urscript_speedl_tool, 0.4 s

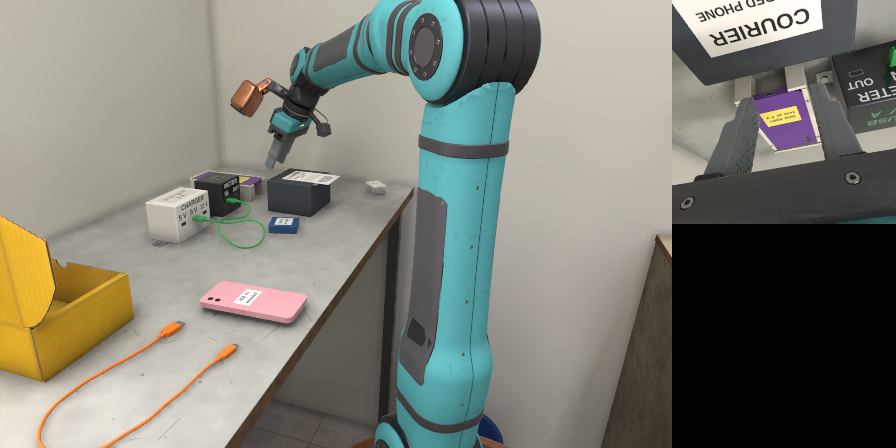R -137 280 1132, -40 90 17, -38 0 -92, 40. Base. Camera 1248, 0 36 93, 100 -1 0

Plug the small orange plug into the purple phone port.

speedl(in_tool([0.009, 0.041, -0.017, 0.03, -0.01, 0.07]), a=5)
rq_move(190)
set_base([0.000, 0.000, 0.000])
